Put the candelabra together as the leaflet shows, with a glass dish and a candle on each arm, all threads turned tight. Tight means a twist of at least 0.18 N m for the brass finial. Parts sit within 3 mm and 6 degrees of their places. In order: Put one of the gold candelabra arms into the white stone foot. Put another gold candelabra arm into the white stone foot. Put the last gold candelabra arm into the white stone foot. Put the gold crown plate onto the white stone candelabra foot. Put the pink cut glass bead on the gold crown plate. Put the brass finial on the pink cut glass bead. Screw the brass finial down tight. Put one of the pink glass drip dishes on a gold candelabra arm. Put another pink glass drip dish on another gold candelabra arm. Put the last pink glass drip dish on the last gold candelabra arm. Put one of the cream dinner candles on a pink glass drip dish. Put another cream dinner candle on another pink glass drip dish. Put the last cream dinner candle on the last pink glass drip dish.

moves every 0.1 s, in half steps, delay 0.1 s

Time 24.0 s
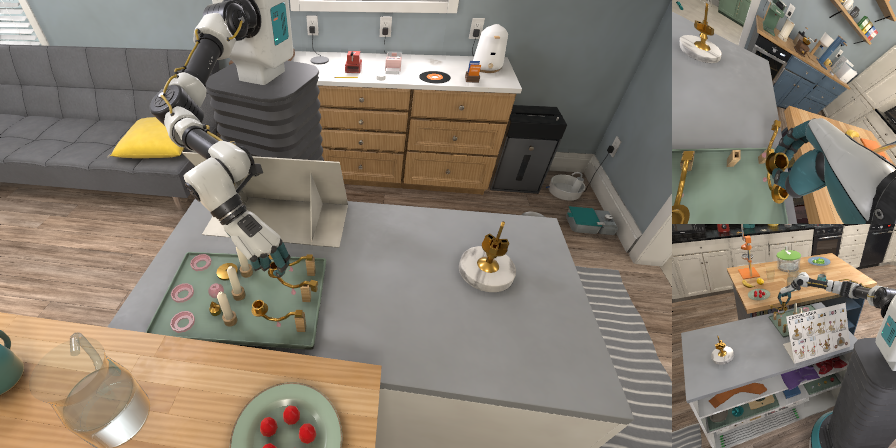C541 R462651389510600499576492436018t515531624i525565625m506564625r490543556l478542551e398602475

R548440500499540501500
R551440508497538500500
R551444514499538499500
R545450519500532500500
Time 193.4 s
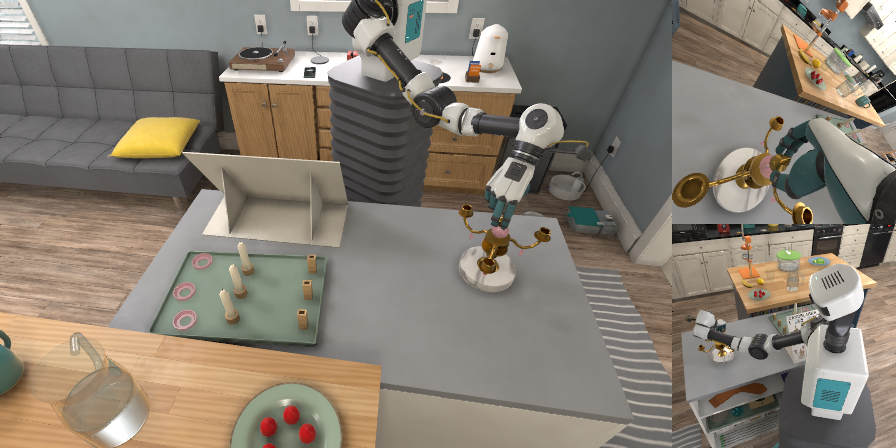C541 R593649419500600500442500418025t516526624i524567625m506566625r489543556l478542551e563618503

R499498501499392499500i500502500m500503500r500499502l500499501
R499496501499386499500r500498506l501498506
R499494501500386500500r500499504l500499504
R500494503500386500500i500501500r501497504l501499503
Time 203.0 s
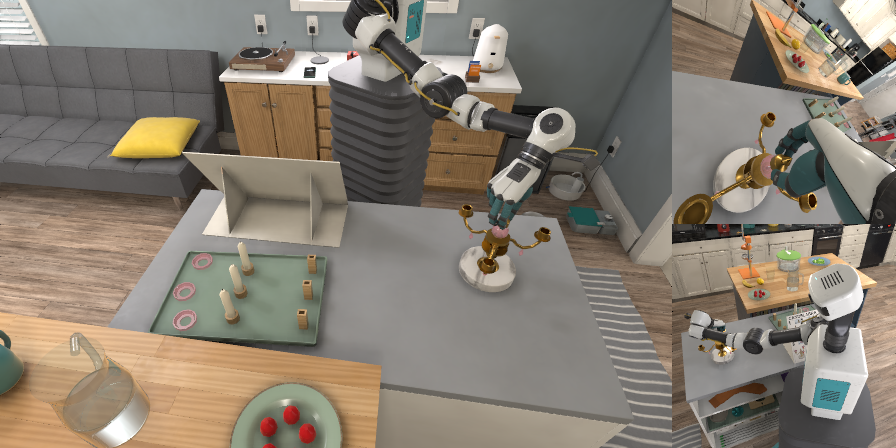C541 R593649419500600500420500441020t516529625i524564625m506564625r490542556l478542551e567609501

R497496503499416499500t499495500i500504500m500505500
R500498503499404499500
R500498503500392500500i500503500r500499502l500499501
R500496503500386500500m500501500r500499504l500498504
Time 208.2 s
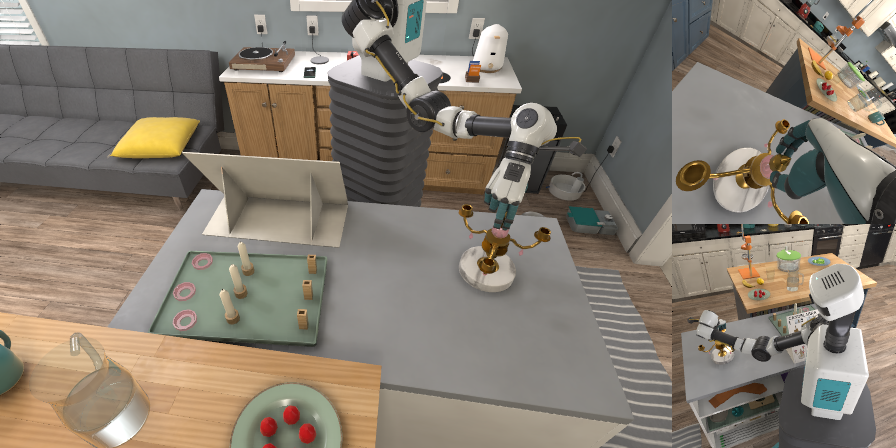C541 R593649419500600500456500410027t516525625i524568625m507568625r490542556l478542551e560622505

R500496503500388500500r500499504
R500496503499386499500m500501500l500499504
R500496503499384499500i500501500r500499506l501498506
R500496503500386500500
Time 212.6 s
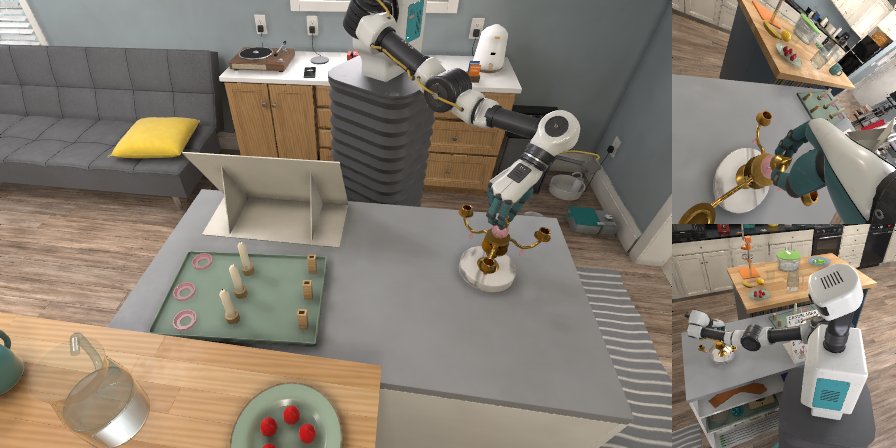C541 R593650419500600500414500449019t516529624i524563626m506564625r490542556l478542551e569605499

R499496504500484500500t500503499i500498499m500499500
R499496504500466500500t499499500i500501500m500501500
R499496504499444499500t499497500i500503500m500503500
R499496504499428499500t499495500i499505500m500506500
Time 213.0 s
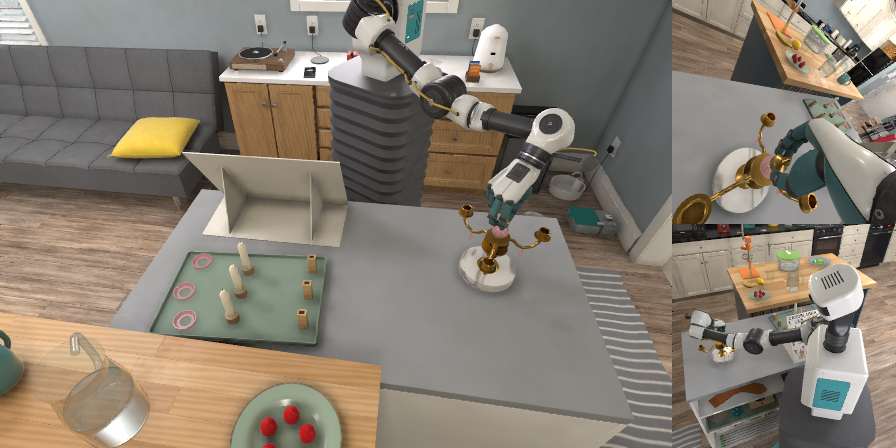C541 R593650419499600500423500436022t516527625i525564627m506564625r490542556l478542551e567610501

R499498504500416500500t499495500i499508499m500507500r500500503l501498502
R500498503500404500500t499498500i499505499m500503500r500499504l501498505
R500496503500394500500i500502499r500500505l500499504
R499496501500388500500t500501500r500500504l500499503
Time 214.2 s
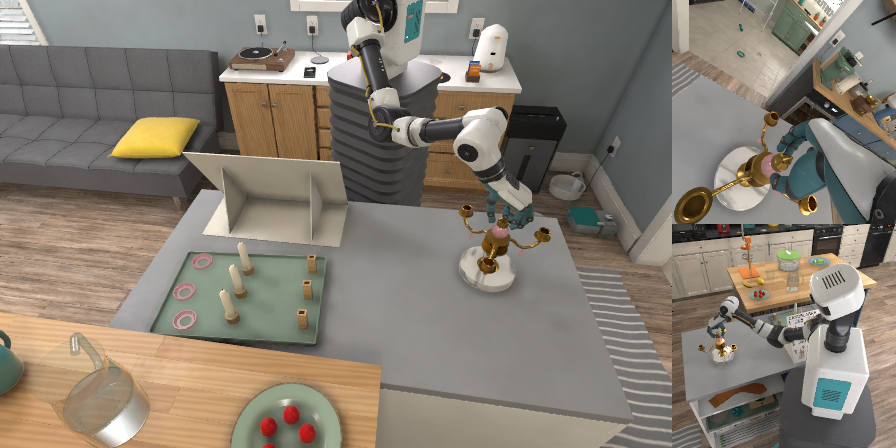C541 R593650419499600499594501466031t515524625i524570625m506570625r490542565l478539559e532625492

R500494503503434497500
R499496504501442499500
R499494504499448499500
R500494506499462499500
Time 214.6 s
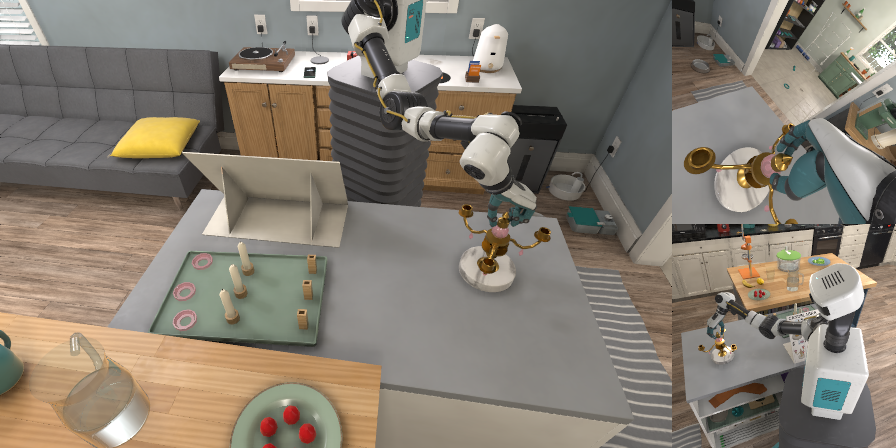C541 R593650419500600500598500521031t515524625i524570625m506570625r490541566l479539560e539611485

hold
hold
hold
hold
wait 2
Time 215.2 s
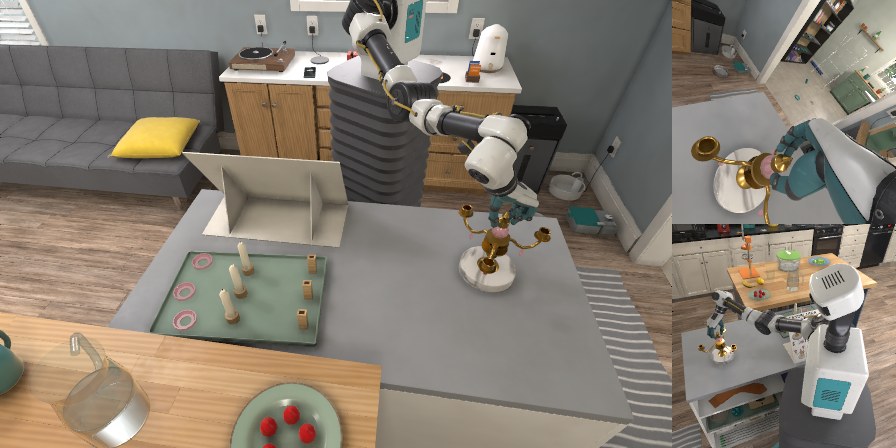C541 R593650419501600500595499532031t515524625i524570625m506570625r490541566l479539560e543604483

hold
R499496504500506500500t500506500i500491500m500491501
R497496506500516500500i500490500
R497498506500536500500i500495500m500495500
R497496506500554500500t500501500m500498499
R496496504500566500500t501505499i499498499m500496498
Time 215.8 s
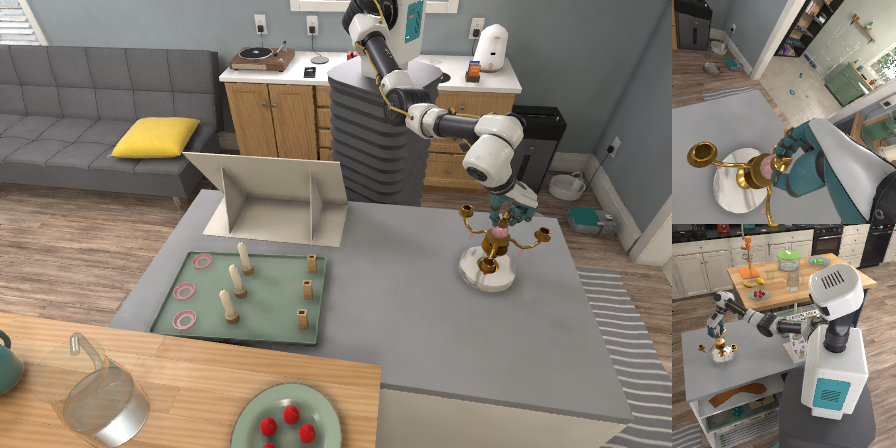C541 R593650419500600500598500521022t515527625i524564626m506565627r490541566l479539560e540610484

R497496503500580500500t501509497i499495498m500493497r500500497l500500497
R500498503500592500500t502511497i499493498m499491497
R500496503499602501500
R499496504499604501500r500500497l501500498
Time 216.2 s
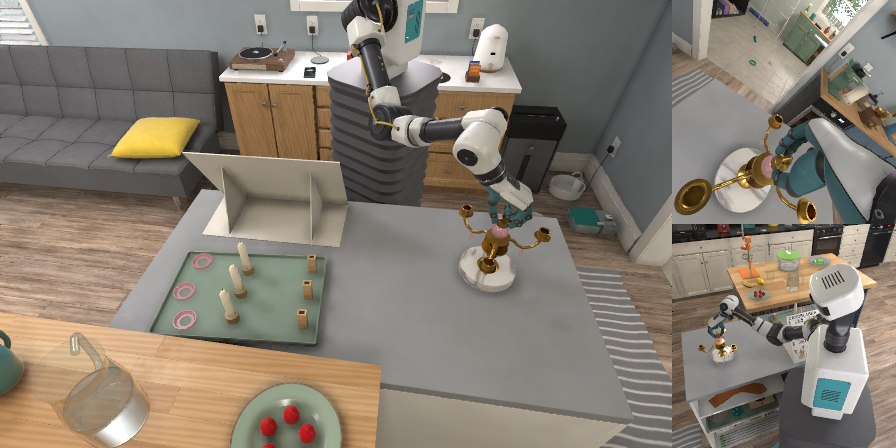C541 R593650419500600500595500468020t515530624i524564625m507565626r490541564l479540557e532624491

R499496504500604500500l501501498
R497496503500604500500t500509498r500500497l501501498
R497496503499602501500r500500497l500500498
R497496503500602503500
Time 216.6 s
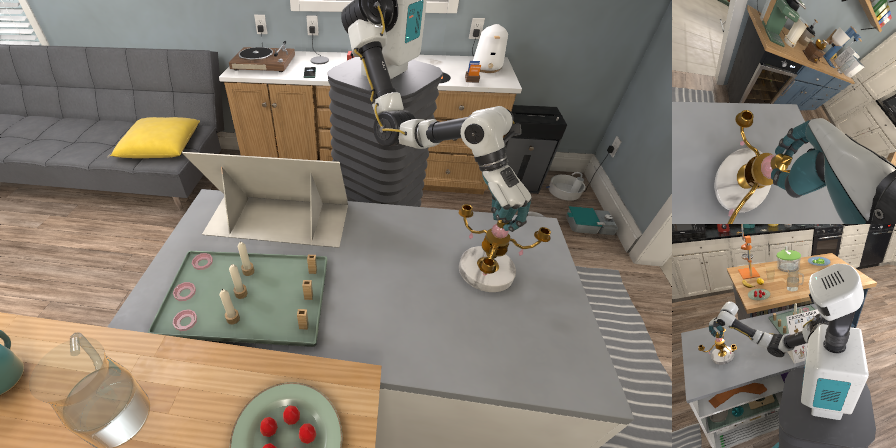C541 R593650419501600500550500413019t516530624i524564625m506564626r490541561l479540555e538632501

R499496504500602503500m500493497r500501497l500500498
R497496503500604503500
R497496503499604501500
R497496503499600501500t499510497r499501499l500501499
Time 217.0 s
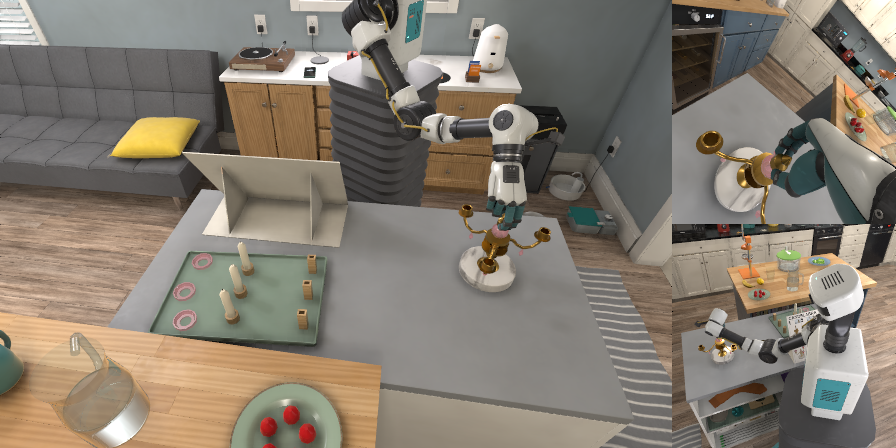C541 R593650419501600501481501402019t516529624i524564625m506563626r491541558l479540553e553628506

R497494506499588501500
R497494506500572503500
R499496504501564501500t498511497m500495498r500501499l500501499
R496494504500548500500
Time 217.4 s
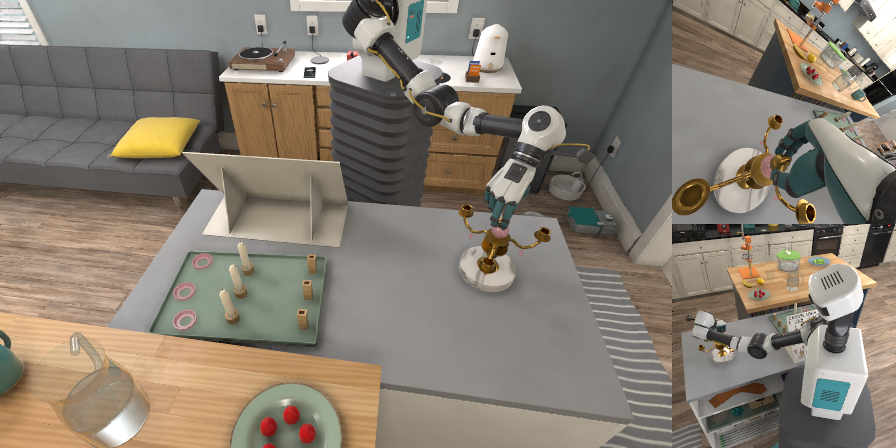C541 R593650419500600500428500431019t516529624i524563625m506563625r490542557l478541552e565615502

R497494506500526500500
hold
hold
hold
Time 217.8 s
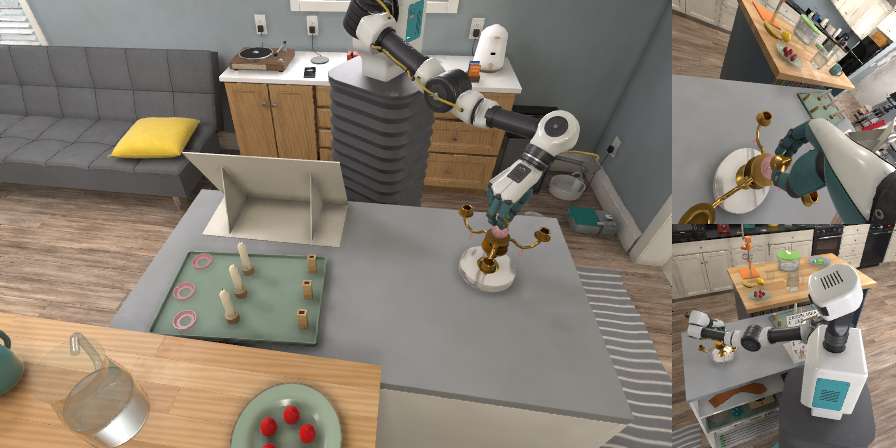C541 R593650419499600500414499449019t515529624i524563625m506563625r490543556l478542551e569605499

R497496506500484500500t500506498i499498499m500497499
R497496506500466500500t499500500i500499500m500499500
R497496506500444500500t500498500i500502500m500502500
R497496503501426499500t499496500i500504500m500505500
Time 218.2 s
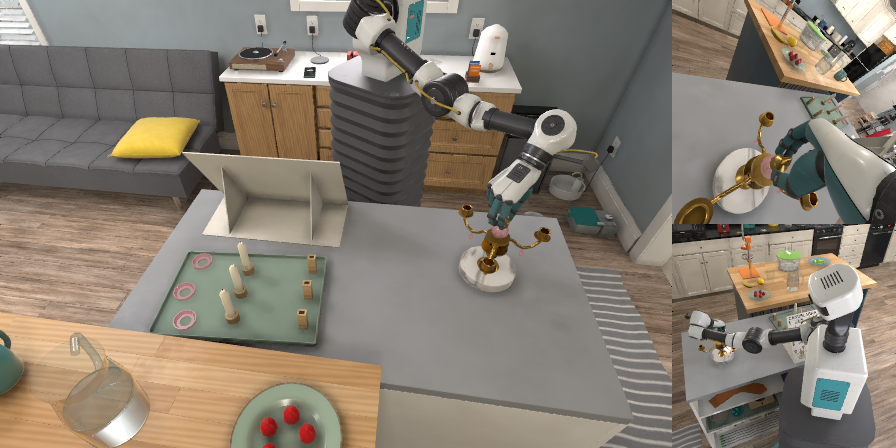C541 R593650419499600500420499441020t516528624i524564625m506563626r490543556l478542551e567610501

R497498503501414499500t499496500i500504500m500506500
R500498503499402499500m500504500
R500498503499392499500t500499500i500502500m500503500r500500503l501498502
R500496503499386499500i500502500r500499504l500499502
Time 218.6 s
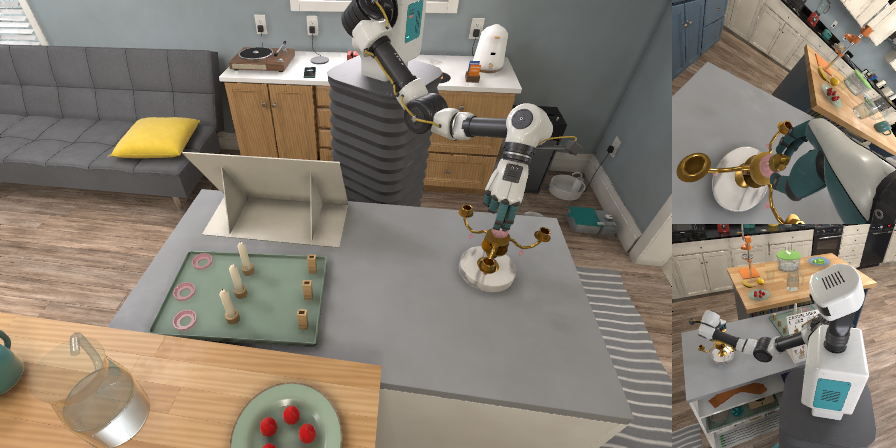C541 R592650420500600501456500410029t515524624i524567625m506568626r490543556l478542551e557626506

R500494503500386500500m500501500r500498507l501498506
R500494503500386500500i499501500l500500504
R501496501501386499500r500500504l500499502
R501496501500386497500r500500502l500500502
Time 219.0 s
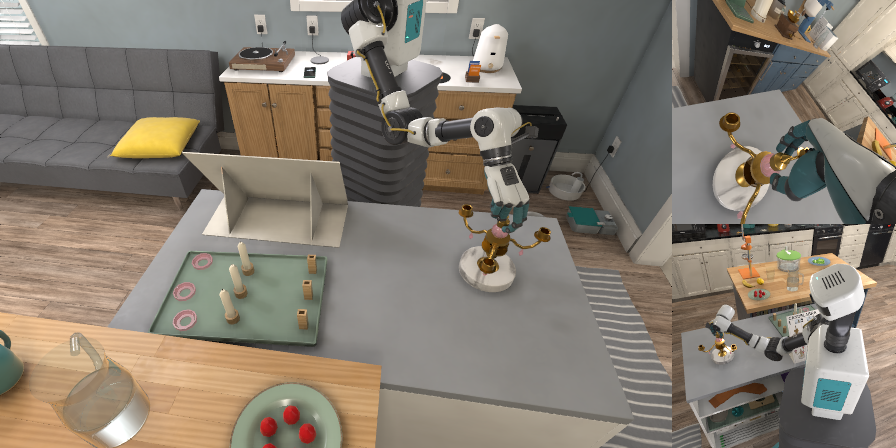C541 R592650419499600500542500409031t515524624i524570625m506570626r490541562l479540556e541632502

R501496504501386496500r500500502
R500494503503390497500
R500492503501396499500r500500502l500500502
R501492504500416497500
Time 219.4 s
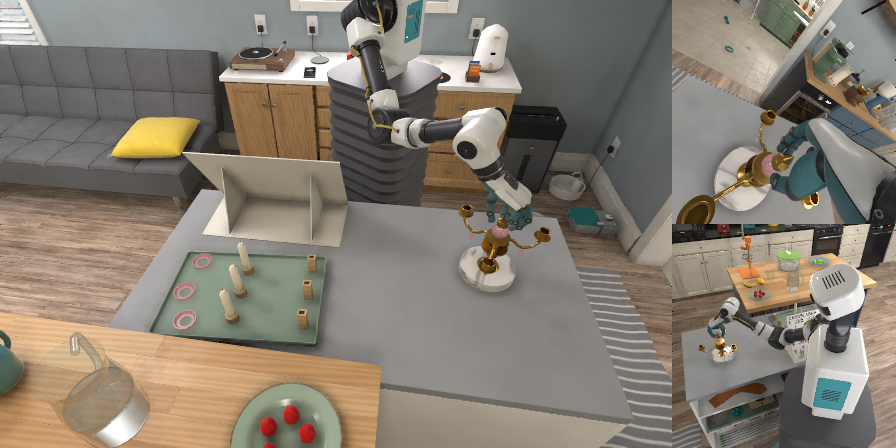C541 R592650419499600500594501466031t515524624i523570625m506570626r490541565l478540558e532625492

R501494504501434499500
R499496504501444499500r500499500l501499501
R499494504501446499500
R500494506500462500500
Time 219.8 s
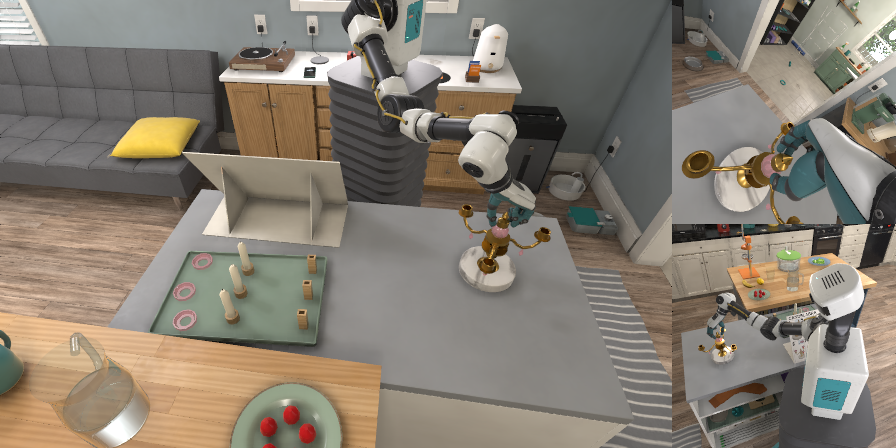C541 R592650419500600500599500516031t515524624i523570625m506570626r490541566l478540560e539612485

R500494506500482500500
hold
hold
hold
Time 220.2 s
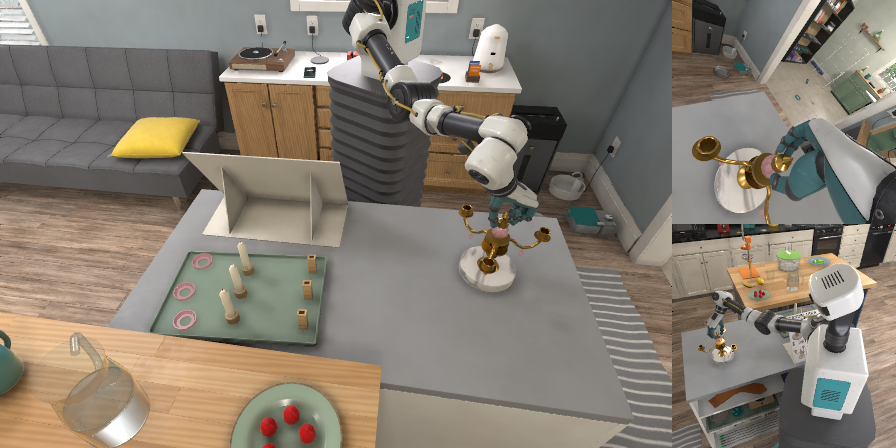C541 R593650419500600500594500533031t515524624i523570625m506570626r490540566l479539560e543604483

R499496504500508500500t500505500i500495500m500494500
R501496504500518500500
R500496503499536501500t500505500i500495500m500494500
R499496504499554501500t500504500i500495500m500500499
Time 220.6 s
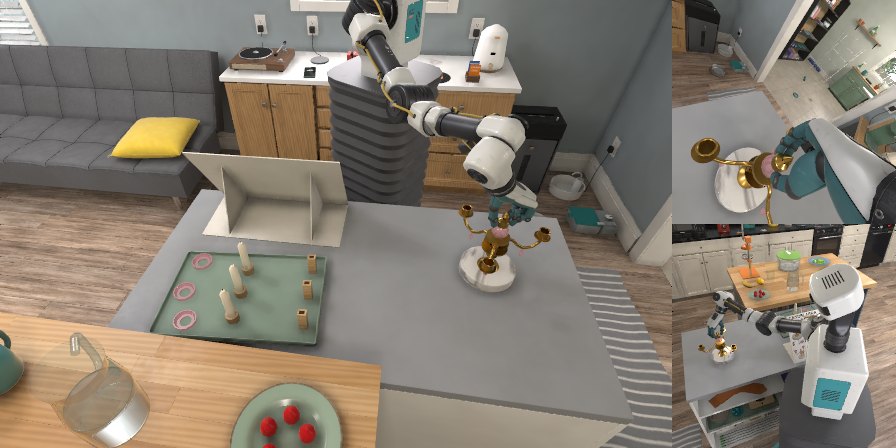C541 R592650419500600500596500529027t515526624i523567625m506568626r490540566l479539560e542607483

R497496506499566499500t500501500i500499500m500498499
R499496504499578499500t501504499i500497499m500496498r500500499l500500499
R499496504500592500500t501508498i499496498m500493498r500500497l500500497
R500496503500600500500t501510497i499494498m500492498l501500497
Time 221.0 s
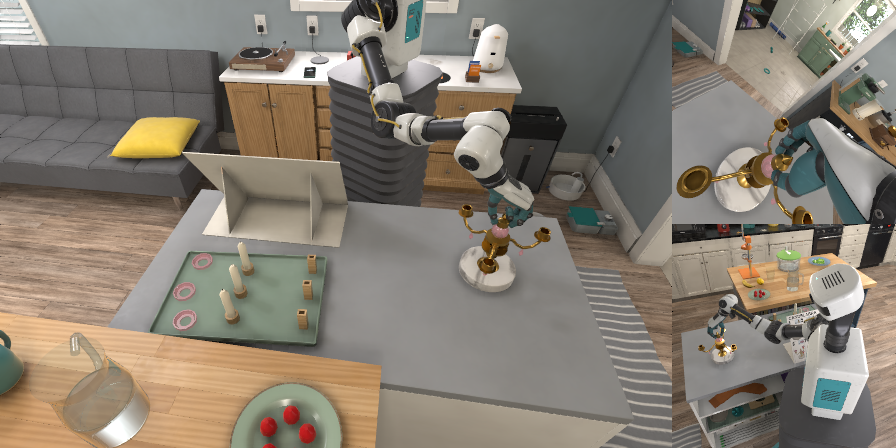C541 R592650419500600500599500484022t515529624i524565626m506566626r490540566l479539560e533621489

R500496503500602500500r500500497
R500496503500602500500r500500497l501501497
R500496503500604500500r500500497
R497496503499604501500r500500497
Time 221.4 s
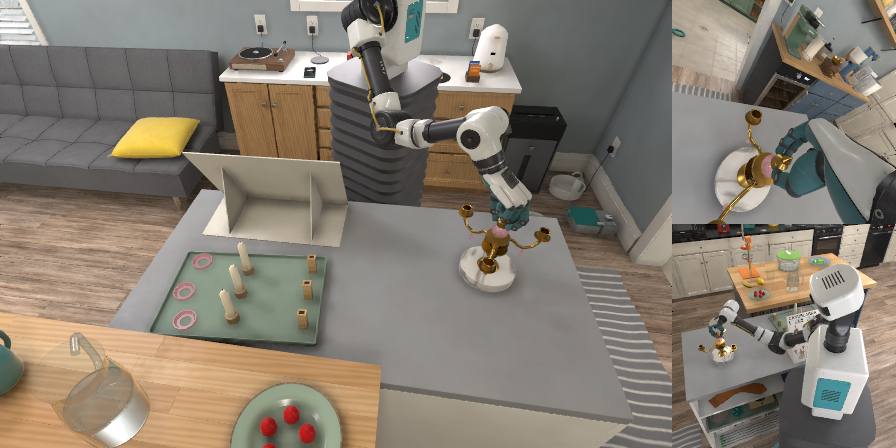C541 R593650419500600500565500424020t516530624i524565625m507565626r490540562l480539556e535631499

R497496503499604501500r500500497l500500498
R497496503499604501500
R497496503500604503500t499509498r500501497l500500498
R497494503500604503500
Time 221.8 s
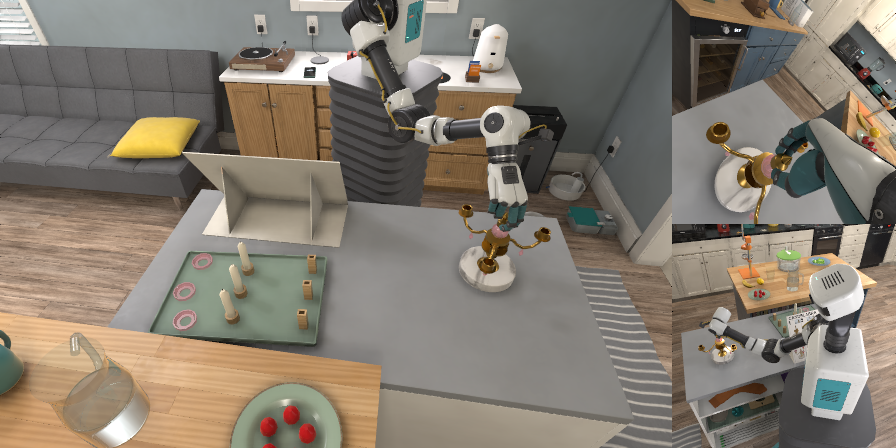C541 R593650419501600500499500400019t516530624i524565625m507564626r491540559l479540553e549631506

R497494503499600501500
R497494503499588501500t499510497m499495498r499501499l500501499
R497494503499574501500
R497496503499562501500
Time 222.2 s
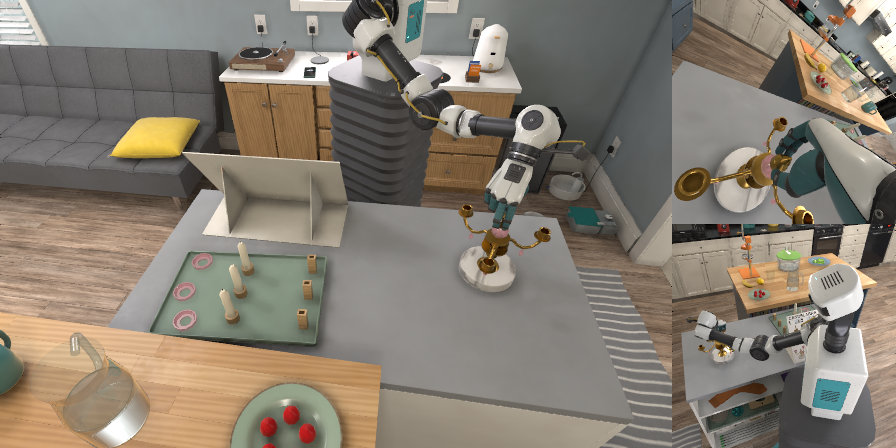C541 R593650419500600500441500419020t516529624i524564625m507564625r491541557l479540552e563618503

R496494504500546500500i499496499r500502499l500501499
R496494504500526500500
hold
hold
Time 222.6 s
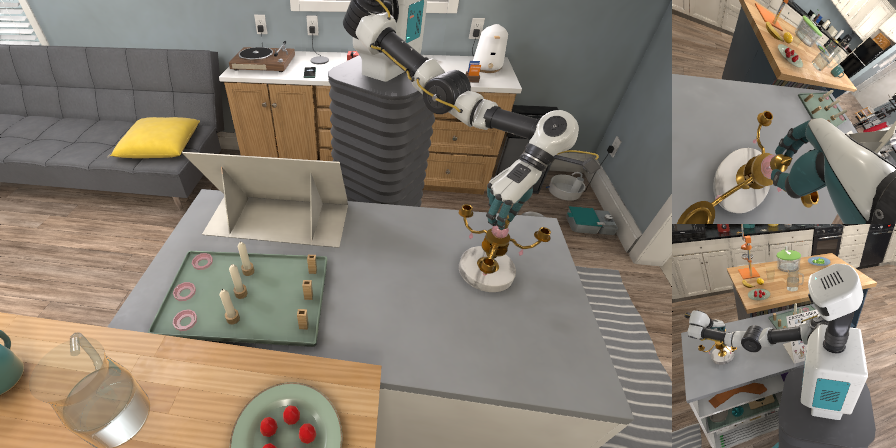C541 R593650419500600500414500448020t515529624i524564625m506564625r490542556l478541551e569605500

hold
R496496504501484499500t499505499i500498500m500498499
R496496504501464499500t499500500i500499500m500501500
R496496504500442500500t500498500i500502500m500502500
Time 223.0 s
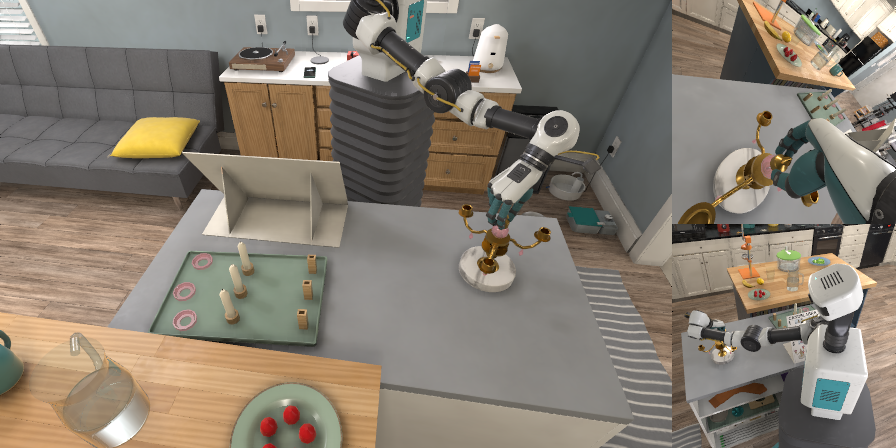C541 R593650419500600500416500446020t516529624i524564625m506563625r490543556l478542551e568606500

R497496503500428500500t499496500i500504500m500505500
R499498504500416500500i500504500
R500498503499402499500t500498500
R500498503499390499500t500499500i500502500m500502500r500499502l500499501
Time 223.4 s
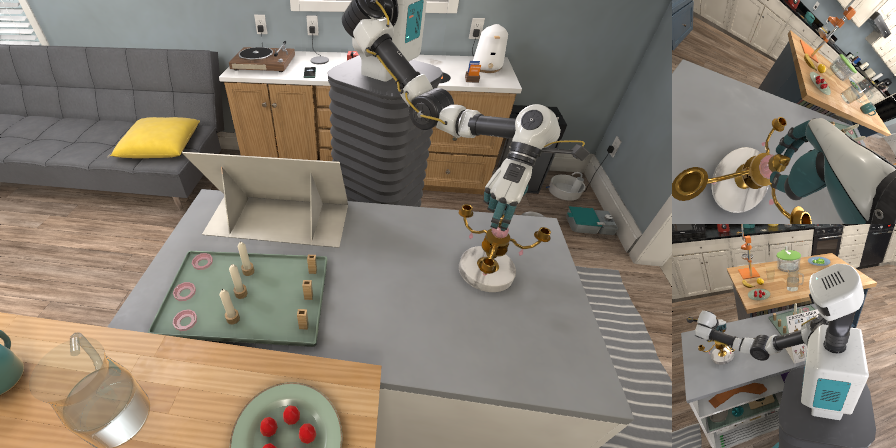C541 R592650419499600500448500414027t515525624i524567625m506568625r490543556l478542551e560622504

R499496501499386499500r500498506l501498505
R500494503500386500500r500499505l500499504
R500494503501384499500r500499503l500499503
R503494503500386497500r500500502l500500502
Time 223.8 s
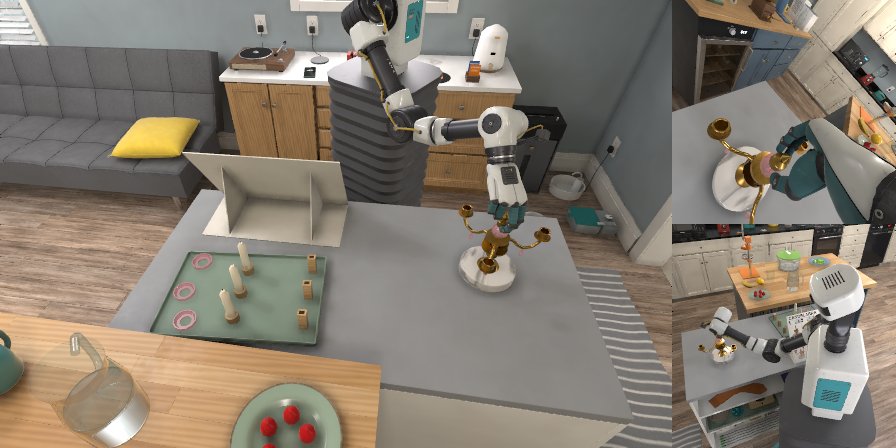C541 R592650419499600500523500403030t515524624i524569625m506569625r490541561l479540555e545632504

R503496503500384497500r500500502
R501496504501386499500r500500502
R500494503501390499500r500500502l500500502
R500492503501398496500r500500502
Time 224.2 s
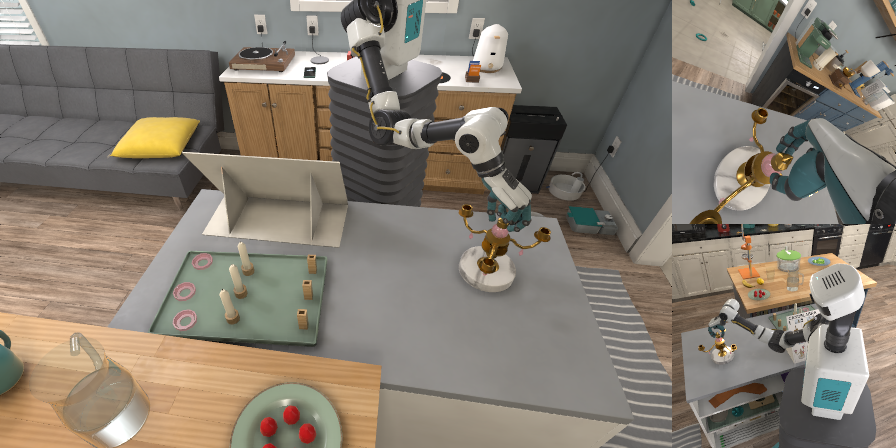C541 R592650419498600499586501448030t515524624i524569625m506569625r490541563l478540556e533628495

R501492504501414496500r500500502
R500494503501432499500l501500501
R500494503501442499500r500499501l501500501
R500494506501446499500r500499501
